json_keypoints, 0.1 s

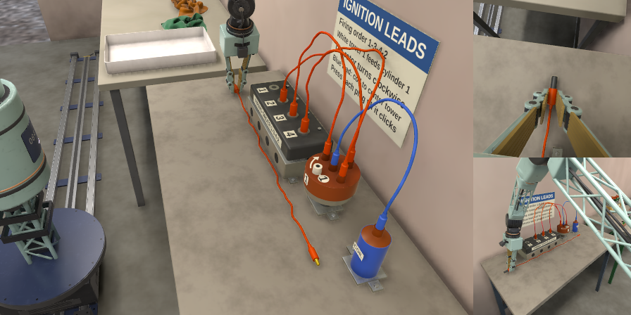R 862 74 26, 0 21 -98, 100 -1 0, 19. Camera 539 -1132 712, 20 74 -64, 97 -26 0
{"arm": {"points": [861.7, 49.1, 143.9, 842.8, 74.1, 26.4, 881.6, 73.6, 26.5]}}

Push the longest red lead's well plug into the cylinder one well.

{"arm": {"points": [858.9, 49.4, 153.6, 851.8, 72.9, 35.7, 872.0, 72.9, 36.2]}}
